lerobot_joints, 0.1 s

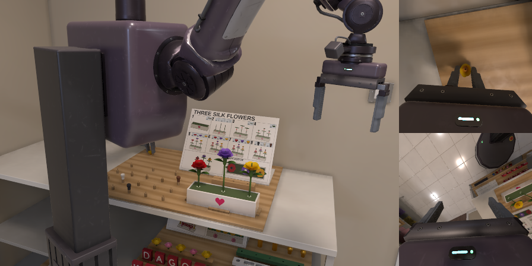R joints 27 138 -18 124 -77 43 110, 290 -438 459, 0 0 -100, 0 100 0, 110. L joints 62 37 -133 10 -28 43 -64, 544 608 39, 17 3 -98, 20 -98 0, 26. Torso joints 835. Base. Camera -395 -692 622, 68 68 -29, 71 -70 3
{"right_j1.pos": 27.1, "right_j2.pos": 137.7, "right_j3.pos": -18.1, "right_j4.pos": 124.5, "right_j5.pos": -76.6, "right_j6.pos": 43.0, "right_j7.pos": 110.4, "right_grip.pos": 100, "left_j1.pos": 61.9, "left_j2.pos": 37.2, "left_j3.pos": -133.1, "left_j4.pos": 10.1, "left_j5.pos": -27.8, "left_j6.pos": 43.5, "left_j7.pos": -64.0, "left_grip.pos": 24, "t1.pos": 835.1, "forward.pos": 0.0, "left.pos": 0.0, "turn_left.pos": 0.0}

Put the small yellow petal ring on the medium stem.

{"right_j1.pos": 27.1, "right_j2.pos": 137.6, "right_j3.pos": -18.1, "right_j4.pos": 124.5, "right_j5.pos": -76.6, "right_j6.pos": 43.0, "right_j7.pos": 110.4, "right_grip.pos": 100, "left_j1.pos": 61.3, "left_j2.pos": 36.8, "left_j3.pos": -134.6, "left_j4.pos": 9.3, "left_j5.pos": -26.0, "left_j6.pos": 44.5, "left_j7.pos": -61.9, "left_grip.pos": 23, "t1.pos": 835.1, "forward.pos": 0.0, "left.pos": 0.1, "turn_left.pos": 0.0}
